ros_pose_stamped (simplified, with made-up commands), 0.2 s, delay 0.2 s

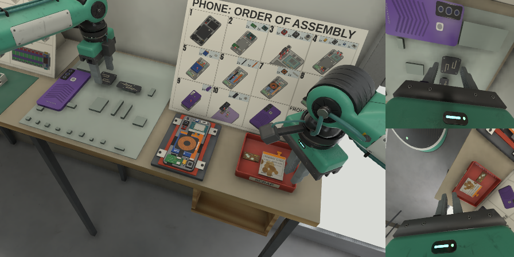R 401 -393 110, 0 0 -100, 92 39 0, 13. L 768 73 35, 0 0 -100, 95 -30 0, 57. Camera 97 -178 594, 64 -2 -77, 2 -100 5
right_pose: {position: {x: 0.4008, y: -0.3934, z: 0.1097}, orientation: {x: 0.552, y: 0.834, z: 0.000, w: 0.000}}
right_gripper: {position: 0.0134}
left_pose: {position: {x: 0.7678, y: 0.0727, z: 0.0346}, orientation: {x: -0.807, y: -0.591, z: -0.001, w: 0.002}}
left_gripper: {position: 0.0567}

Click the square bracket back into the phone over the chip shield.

right_pose: {position: {x: 0.4010, y: -0.3933, z: 0.1096}, orientation: {x: 0.552, y: 0.834, z: 0.000, w: 0.000}}
left_pose: {position: {x: 0.7699, y: 0.0711, z: 0.0251}, orientation: {x: -0.807, y: -0.591, z: -0.002, w: 0.002}}
